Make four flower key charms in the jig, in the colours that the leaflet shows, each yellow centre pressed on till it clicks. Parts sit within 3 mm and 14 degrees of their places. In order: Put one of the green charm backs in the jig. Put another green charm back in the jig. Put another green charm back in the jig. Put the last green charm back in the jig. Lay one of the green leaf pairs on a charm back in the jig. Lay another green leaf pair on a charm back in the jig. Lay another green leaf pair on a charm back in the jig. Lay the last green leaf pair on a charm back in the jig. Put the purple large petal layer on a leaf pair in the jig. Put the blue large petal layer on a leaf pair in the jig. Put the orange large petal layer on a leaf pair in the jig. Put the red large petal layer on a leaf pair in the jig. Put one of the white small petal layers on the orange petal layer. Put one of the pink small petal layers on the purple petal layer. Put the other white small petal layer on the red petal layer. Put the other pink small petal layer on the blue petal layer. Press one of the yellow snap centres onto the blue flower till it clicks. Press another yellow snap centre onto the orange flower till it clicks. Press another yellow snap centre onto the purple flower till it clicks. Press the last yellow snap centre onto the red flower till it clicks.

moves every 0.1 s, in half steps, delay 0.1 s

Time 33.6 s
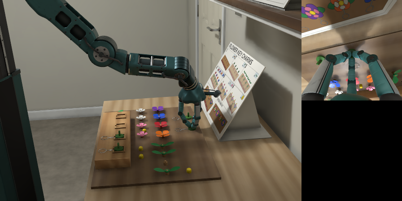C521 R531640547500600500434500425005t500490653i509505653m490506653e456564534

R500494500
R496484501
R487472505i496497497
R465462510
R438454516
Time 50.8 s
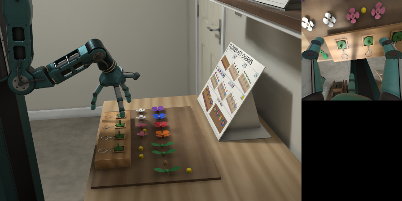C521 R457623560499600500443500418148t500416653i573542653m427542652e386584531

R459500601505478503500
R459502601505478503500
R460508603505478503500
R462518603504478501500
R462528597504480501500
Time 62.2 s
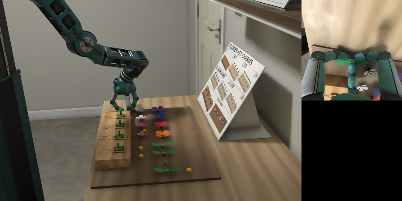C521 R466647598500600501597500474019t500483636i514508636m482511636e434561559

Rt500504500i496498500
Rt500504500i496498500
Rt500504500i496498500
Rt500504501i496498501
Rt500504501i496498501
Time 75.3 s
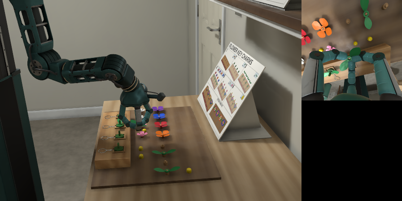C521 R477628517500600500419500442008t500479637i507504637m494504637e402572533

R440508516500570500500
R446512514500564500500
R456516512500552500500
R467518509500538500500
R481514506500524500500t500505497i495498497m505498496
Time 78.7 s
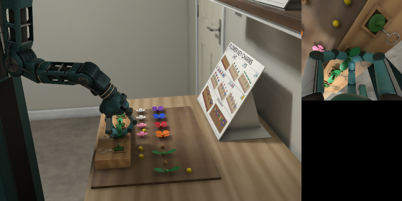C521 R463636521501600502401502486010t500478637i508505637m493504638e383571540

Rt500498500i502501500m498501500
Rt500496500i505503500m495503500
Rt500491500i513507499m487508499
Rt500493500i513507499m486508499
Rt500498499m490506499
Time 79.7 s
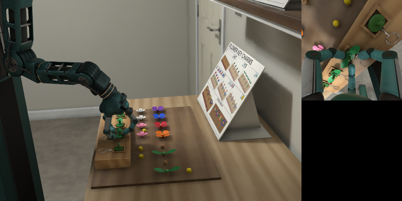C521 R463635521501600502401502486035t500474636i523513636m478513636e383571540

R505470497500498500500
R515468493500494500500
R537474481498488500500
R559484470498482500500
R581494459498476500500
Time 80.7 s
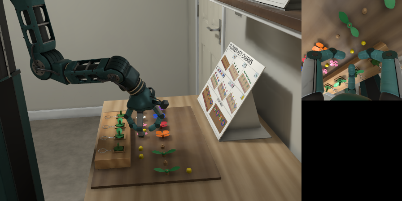C521 R491630506500600500410500457035t500474636i523513636m478513636e418570525

R555534473500482500500
R537532481498488498500
R518524490498494498500
R507514496
hold
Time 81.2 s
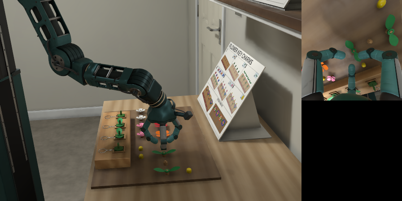C521 R502638501500600500416500446035t500474636i523513636m478513636e429566520

R500502500
hold
hold
hold
R500508500
R500518500500498500500
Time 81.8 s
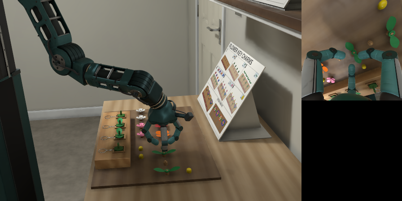C521 R502638501500600500415500447035t500474636i523513636m478513636e429566520

R500528500
R502532500
R502528500
R500518500
R500508500
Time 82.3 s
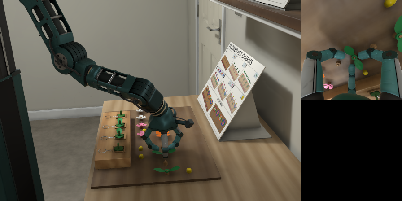C521 R502645501500600500416500446035t500474636i523513636m478513636e432565518

hold
R500500500
hold
Rt500503500i498499500m502499500
Rt500505500i496498500m504498500
hold
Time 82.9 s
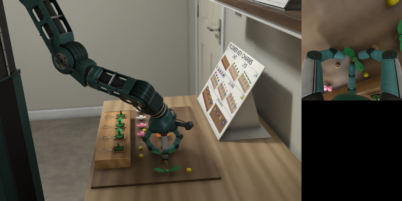C521 R502646501500600500416500446033t500475636i522513636m478512636e432565518

Rt500504500i496498500m504498500
Rt500503500i496498500m504498500
Rt500503500i496498500m504498500
Rt500503500i501500500m504497500
Rt500504500m505497500
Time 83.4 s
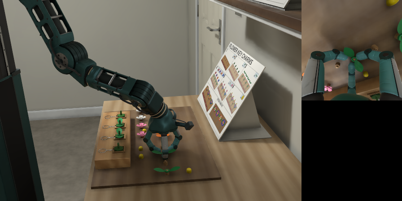C521 R502646501500600500416500446023t500481636i518510637m483510637e432565518

Rt500504500
Rt500504500m505497500
Rt500504500m505497500
Rt500504500m505497500
Rt500504500m505497500
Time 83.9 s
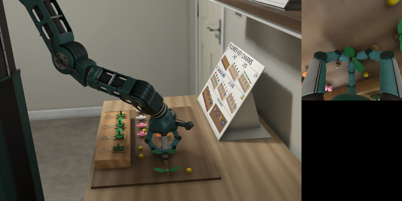C521 R502646501500600500416500446016t500486637i520511637m490506637e432565518

Rt500504500m505497500
Rt500504500m501500499
Rt500505500
Rt500505500
Rt500501498i497498498m505497497
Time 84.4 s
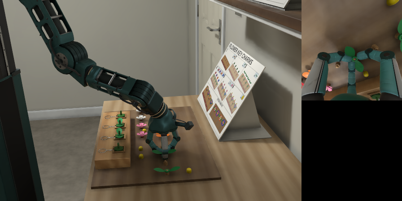C521 R502646501500600500416500446010t500492637i520512637m492505638e432565518

Rt500502496i494496496m508495495
hold
Rt500501498i496498498m506497496
Ri497498499
hold
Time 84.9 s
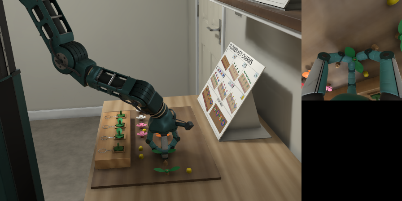C521 R502646501500600500416500446008t500492636i519511636m493504637e432565518

R502496500t500502499
R502490500
R500478498500494500500i496498498m506496496
R498464498500486500500t500503498m507496495
R492452500500468500500i495497498
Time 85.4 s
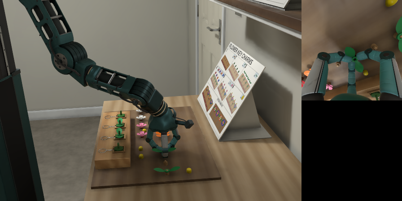C521 R502643501501600500417500444008t500492636i519511636m494504637e431565519

R484444500500448502500
R481440498500432502500
R481442498500422500500
R479456499500418498500
R479468499495418495500
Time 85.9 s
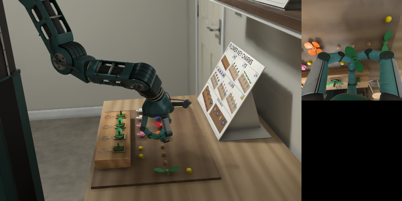C521 R498629500502600499457500410008t500492636i519511636m494504637e433564516

R478484501485420481500
R476492501476422464500
R472500502468424460500
R474500502463424465500i496497498m506497496
R476502501462424476500t500502499i497498498m505497496
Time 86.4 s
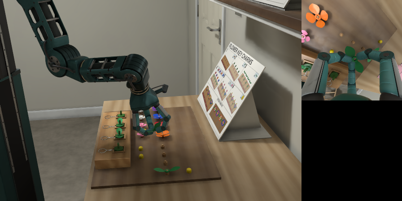C521 R493625500529595489523481405008t500492636i519511636m494504637e421569522

R480502500460426486500
R482502500458428497500
R482502500458428503500t500502498i496497498m506497496
R479500499459428509500t500503498i495497498m507497496
R477500499460430513500m507497495
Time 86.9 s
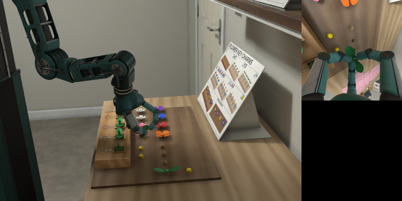C521 R488626500546587482572452450008t500492636i519511636m494504637e413571528

R479500499460430515500m507497495
R482500500463430519500m507497495
R481500498464430522500m507497495
R481500498467428528500i495496497m507497495
R481500498472428531500i495496497m507497495
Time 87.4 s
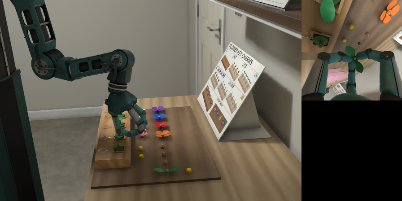C521 R483625499544588482590459518008t500492636i519511637m494503637e410572531

R483498498477426536500i495496497m507497495
R481500498487424542500i495496497m507497495
R483500498494422548500i495496497m507497495
R485500497501422549500i495496497m507497495
R485498497506422544500i496496497m507497495
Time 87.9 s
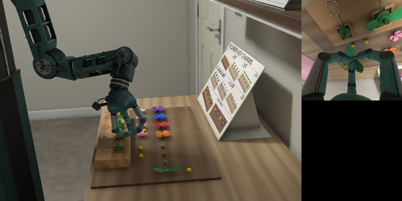C521 R477626499519598493563494577008t500492636i519511636m494504637e414571531

R481500498505420532500i496496497m507497495
R479500499502418518500i496496497m507497495
R477502499499418506500i496496498m507497495
R477504499498420500500i496496498m507497495
R479512499500424500500i496496498m507497495
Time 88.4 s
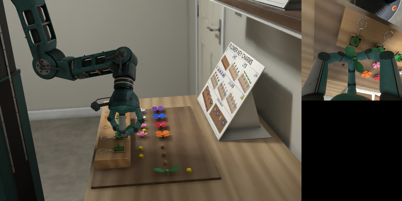C521 R472626498500600500498500600008t500492636i519511636m494504637e406572532

R481522498500430500500i496496498m507497495
R485526497500444498500i496496498m507497495
R490526500500458498500i496496497m507497495
R494520499500474498500i496496497m507497495
R496514501500488500500i496496498m506498496
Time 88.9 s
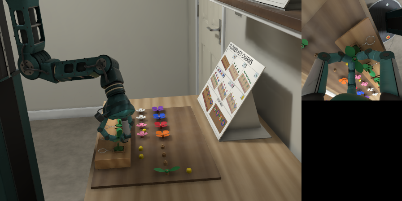C521 R469631498500600500451500587008t500492636i519511636m494503637e397572535

R498506500500496500500t500502499i498497499m506498496
Ri498497499m506498496
Ri497497498m506498496
Ri497497498m506499496
Ri497497498m506499496
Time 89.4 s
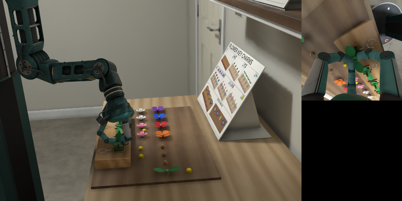C521 R468632498500600500446500584008t500492636i519511637m494504637e396572535

Ri497497498m506499496
Ri497496498m506499496
Ri497496498m506499496
Ri497496498m506499496
R500498500i497496498m506499496e500506500
Ri497496498m506499496e500516500
Ri497496498m506499496e500526500
Ri497496498m506499496e502530500
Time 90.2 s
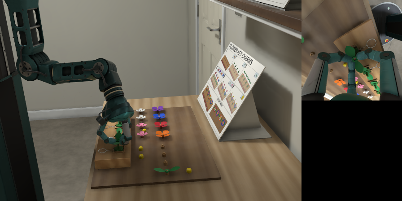C521 R468632498500600500446500584008t500492636i519511637m494504637e396575535

R500500500i497496498m506499496e502530500
Ri497496498m506499496e502524500
Ri497496498m506499496
Ri497496498m506499496
Ri497496498m506499496
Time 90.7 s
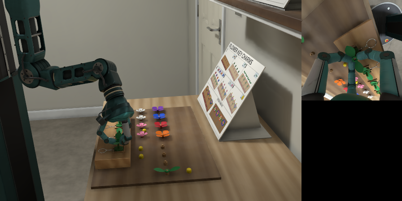C521 R468632498500600500446500584008t500492636i519511637m494504637e396580535

Ri497496498m506499496
Ri497496498m506499496
Ri497496498m506499496
R500502500499496504500i497496498m506499496
R500500500496492509500i497496498m506499496
R500500502492488512500i497496498m506499496
R500502502491486516500i497496498m506499497
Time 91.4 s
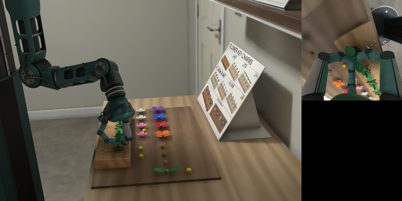C521 R468632498495600497442500581008t500492636i519511637m494504637e398580534

R500508502495490513500i497496498m506499497
R500508500497496507500i497496498m506499497
R498510500i497496498m506499496
R498512500i497496498m506499496
R500514500i497496498m506499496
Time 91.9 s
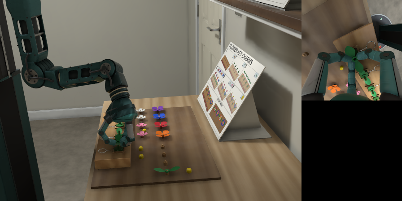C521 R468634498489599494438498579008t500492636i519511637m494504637e400580534

R500512500i497496498m506499496
R500508500i497496498m506499496
R500504500i497496498m506499496
Ri497496498m506499496
Ri497496498m506499497
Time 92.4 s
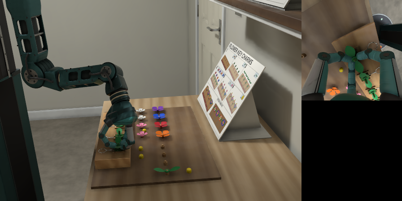C521 R468636498489599494439498579008t500492636i519511637m494504637e399580534

Rt500502499i498496498m505499497
Rt500501499i499498499m503500498
Rt500499500i501500500m500500499
Rm499501500
Rt500498500i501501500m498501500
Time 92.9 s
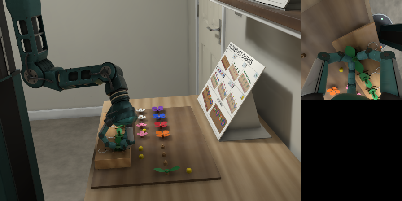C521 R468636498489599494439498579011t500491636i520512637m493504637e399580534

Rt500497500i502501500m498501500
Rt500496500i504502500m496502500
Rt500488501i508505501m487508500
Rt500486501i509505504m486508500
Ri506503502
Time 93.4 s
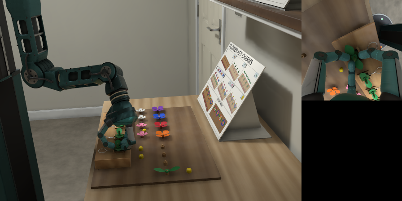C521 R468636498489599494439498579026t500483637i526515637m486508637e399580534

Rt500494500i501501499m495503500
Rt500498499i498499497
Ri497498497
R500498500i496498499
R500494500i496498500
R500486500i496498500
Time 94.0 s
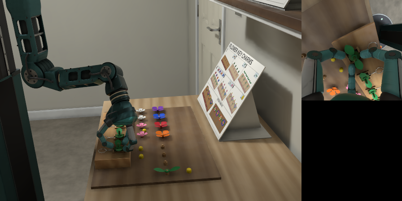C521 R468636498489599494439498579038t500474636i527515636m478513637e399580534

R500478500i497498500
R502474500
R505472497500502500500
R520478487500510498500
R539486473499520496500
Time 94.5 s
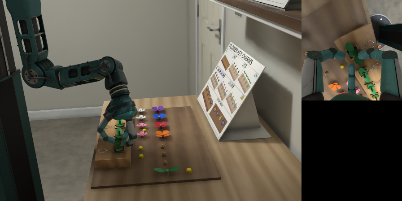C521 R468630498490599494439499579035t500474636i522513636m478513637e402580533

R562494457501530494500
R578500448502538491500
R587506441502542491500
R587512441500544492500
R582518445500542492500
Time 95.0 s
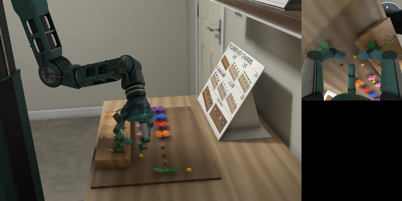C521 R484630487494600497462500593035t500474636i522513636m478513637e419577527

R575526450500538492500
R559530460501530494500
R544530470501522496500
R529524481501514496500
R514514491
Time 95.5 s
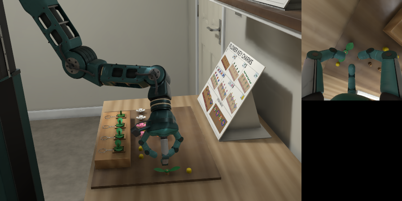C521 R502636476499600500492500600035t500474636i522513636m478513637e440568518

R504506499500502498500
R500502500
hold
R500500500
hold
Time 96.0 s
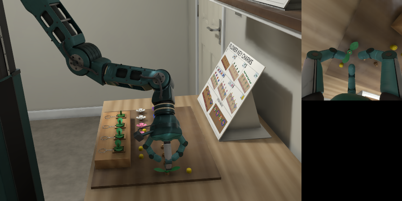C521 R504638474500600500495500600035t500474636i522513636m478513637e443566516

hold
R498508500
R498518500
R500528500
R500532498
R500528498
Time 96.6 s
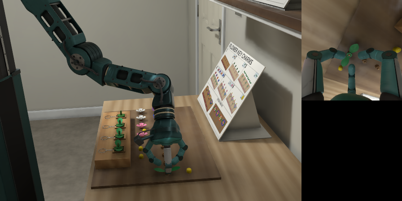C521 R504643474500600500495500600035t500474636i522513636m478513637e444565516

R500520500
hold
hold
hold
Rt500504500i496497500m505497500
hold
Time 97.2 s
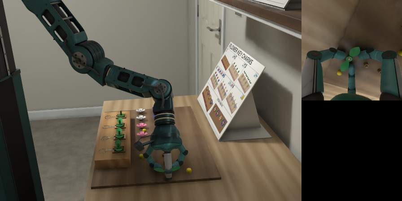C521 R504646474500600500495500600035t500474636i522513636m478513637e446564515

Rt500504500i496497500
Rt500503500i496497500m505497500
Rt500503500i496497500m505497500
Rt500498500i496497500
Rt500498500i495497500m505497499
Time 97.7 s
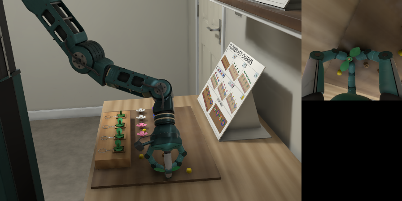C521 R504646474500600500495500600022t500479637i517510637m484509637e446564515

Ri495497500m505497500
Ri495497500m505497500
Ri495497500m505497500
Ri495497500m505497500
Ri495497500m505497500
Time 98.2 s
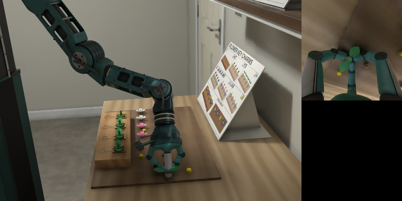C521 R504646474500600500495500600013t500477637i510506637m491505637e446564515

Rt500502500i499499499m501499499
Rt500505499i497498497m503498497
Rt500506497i495497494m505497494
hold
Rt500506498i493496496m507496496
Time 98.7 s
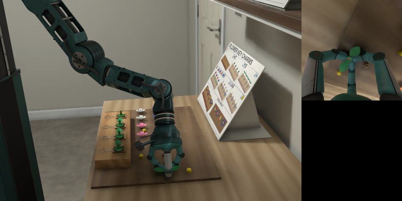C521 R504646474500600500495500600009t500479636i508505637m493504637e446564515

Rt500505498i494497496m506497496
hold
R498496500t500504498i494497496m505497496
R498488500i495498497m505498497
R497476503i495498497m505498497
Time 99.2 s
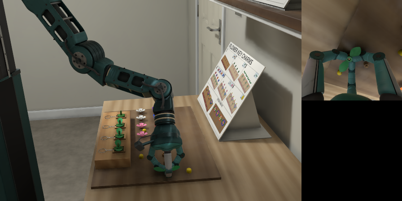C521 R504645474500600500495500600008t500479637i508505637m493504637e445565515

R491462516500492500500i495498497m505498497
R484452536500482500500i495498497m505498497
R471448562500470500500
R460448585500458502500i494498496m506498496
R453454599500452502500t500505497i493497496m506498496
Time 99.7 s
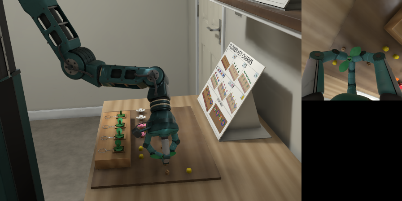C521 R499635483501600500480501598008t500479637i508505637m494504637e431573524

R451466603500450500500i493498496m507498496
R451480603500448500500i493498496m507498496
R452492605502448502500i493498496m506498496
R453498603502448502500i493498496m506499496
R453500603502448502500i493498496m506499496
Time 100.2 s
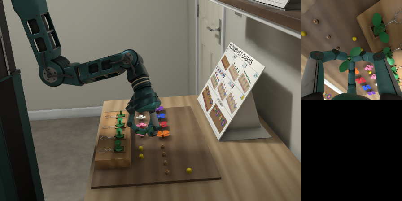C521 R488628507500600499443501582008t500480636i508505637m494504637e413579532

R452500605502448502500i493498496m506499496
R452502605502448500500i493498496m506499496
R451502603502448500500i493498496m506499496
R451502603502448502500i493498496m506499496
R453502603502450502500i493498496m506499496
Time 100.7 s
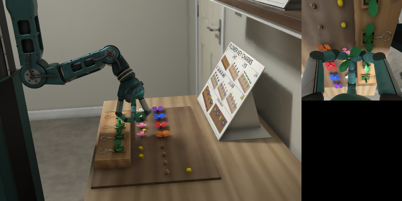C521 R475628536501600499411501545008t500480636i508505637m494504637e393580533

R453502603502450502500i493498496m507499496
R456506598502452502500i493498496m507499496
R460512587502456500500i493498496m507499496
R468518569502466500500i493498496m507499496
R476522550502476502500i493498496m507499496
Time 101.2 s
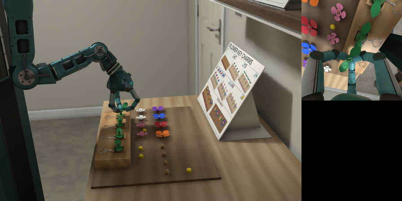C521 R463629560501600499400501505008t500480636i508505637m494504637e389579527

R487520532502484502500i493498496m507499496
R493512516t500503498i494499497m505500497
R497506505i494499497m505500497
Ri494499497m505499497
Rt500504498i494499497m505499497
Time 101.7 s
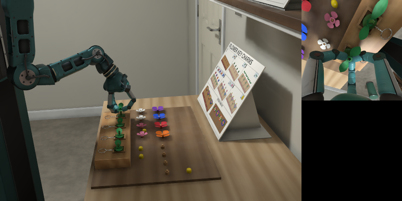C521 R461633565500600500400500495008t500479636i508505637m494504637e389579527

Ri494499497m505499497
Ri494499497m505499497
Ri494499497m505499497
Ri494499497m505499497
Ri494499497m505499497
Ri494499497m505499497
R500500502498498498500i494499497m505499497
R502500502496496493500i494499497m505499497
R502500502493492489500i494499497m505499497
R500502502491490486500i494499497m505499497
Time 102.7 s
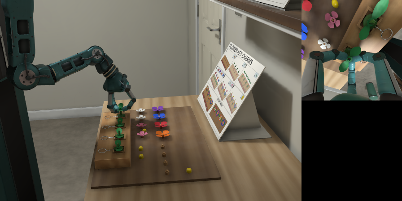C521 R461633565503600498400503493008t500479636i508505637m494504637e389579526

R500504502493492487500i494499497m505499497
R500508502496496493500i494499497m505499497
R500510500i494499497m505499497
R500512500i494499497m505499497
R500512500i494499497m505499497
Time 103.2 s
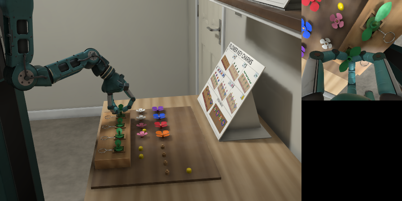C521 R461634566510599494401510489008t500479636i508505637m494504637e388579524

R500512500i494499497m505499497
R500508500i494499497m505499497
R500504500i494499497m505499497
Ri494499497m505499497
Ri494499496m505499497
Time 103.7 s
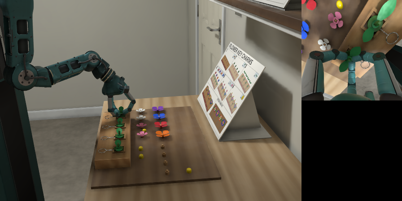C521 R461636566510599494401510489008t500479636i508505637m494504637e388579524

Ri494499496m505499497
Rt500502499i496499498m503500498
Rt500501500i499500500m501500500
Rt500499500i501500500m499500500
Rt500498500i502501500m498501500
Ri502501500m498501500
